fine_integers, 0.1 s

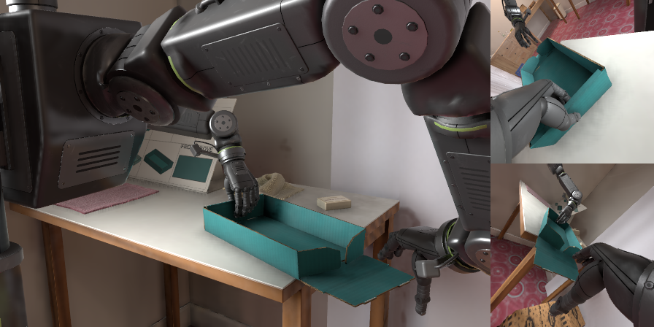R 284 -465 787, 27 29 -92, 62 68 39, 81, tips 13 -11 103, 18 89 104, 3 90 105, -10 90 102, -24 88 86. L 473 -47 767, 6 12 -99, 47 87 13, 3, tips 13 -33 103, 16 -50 104, 4 -49 104, -10 -48 100, -23 -50 91. Base. Camera -332 -597 1082, 82 53 -20, 54 -84 -1
28442,-46532,78652,10700,27420,5605,8060,1300,-1065,10303,1780,8935,10414,332,9002,10514,-1044,9016,10224,-2383,8778,8581,47336,-4722,76726,7592,30087,2030,346,1287,-3313,10298,1590,-4952,10396,366,-4886,10383,-956,-4752,9985,-2250,-5001,9125,0,0,0

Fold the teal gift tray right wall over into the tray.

27887,-47758,75498,11050,26591,6643,8060,1257,-1075,10303,1774,8924,10423,327,8985,10516,-1040,9050,10189,-2384,8805,8599,47428,-4692,76387,7603,30090,2050,0,1286,-6017,8796,1667,-2884,9370,378,-4219,10089,-1029,-4698,9990,-2245,-5007,9123,-21,5,0
